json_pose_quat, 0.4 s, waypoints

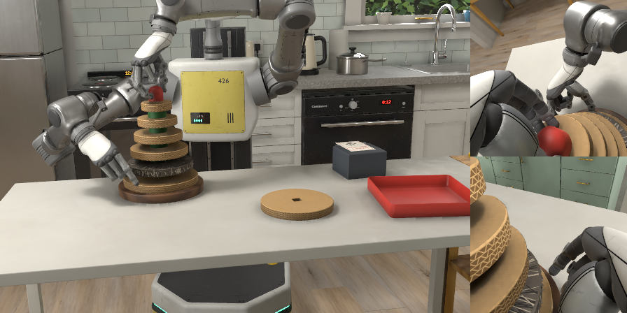R 629 -163 841, -29 49 -82, 87 49 -2, 51, tips 11 5 134, 16 97 135, 7 47 81, -10 43 72. L 563 -98 1053, -17 15 -97, -75 62 23, 30, tips 15 -27 134, 25 -72 135, 7 -74 135, -11 -45 62. Base. Camera 1946 226 1240, -96 -8 -25, -8 100 -2
{"right": {"position": [0.629, -0.163, 0.841], "rotation": [0.263, -0.484, -0.822, -0.142], "gripper": 0.051, "thumb": [0.011, 0.005, 0.134], "index": [0.016, 0.097, 0.135], "middle": [0.007, 0.047, 0.081], "ring": [-0.010, 0.043, 0.072]}, "left": {"position": [0.563, -0.098, 1.053], "rotation": [0.046, 0.421, -0.900, -0.106], "gripper": 0.030, "thumb": [0.015, -0.027, 0.134], "index": [0.025, -0.072, 0.135], "middle": [0.007, -0.074, 0.135], "ring": [-0.011, -0.045, 0.062]}, "base": [0.000, 0.000, 0.000]}

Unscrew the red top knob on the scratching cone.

{"right": {"position": [0.629, -0.162, 0.838], "rotation": [0.258, -0.487, -0.822, -0.143], "gripper": 0.050, "thumb": [0.011, 0.006, 0.134], "index": [0.017, 0.097, 0.135]}, "left": {"position": [0.566, -0.096, 1.054], "rotation": [0.089, 0.787, -0.605, -0.077], "gripper": 0.016, "thumb": [0.015, -0.045, 0.129], "index": [0.024, -0.063, 0.133], "middle": [0.007, -0.064, 0.132], "ring": [-0.011, -0.046, 0.060]}}
